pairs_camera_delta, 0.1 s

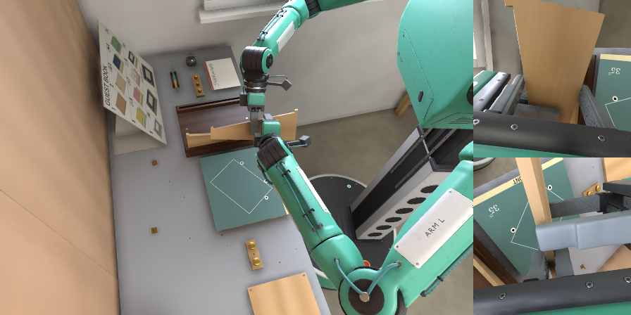R 52 -86 1002, -2 91 40, 3 40 -91, 9. L 91 -86 994, -2 -40 92, -3 92 40, 72. Base. Camera 1019, 4 -53 -85

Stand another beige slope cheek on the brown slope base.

R: position x=+0 y=+0 z=+0 rotation rx=+0.0 ry=-0.1 rz=+0.0 grip=-9 | L: position x=+0 y=+0 z=+0 rotation rx=+0.0 ry=+0.0 rz=+0.0 grip=+26 | base forward=+0 left=+0 turn_left=+0.0
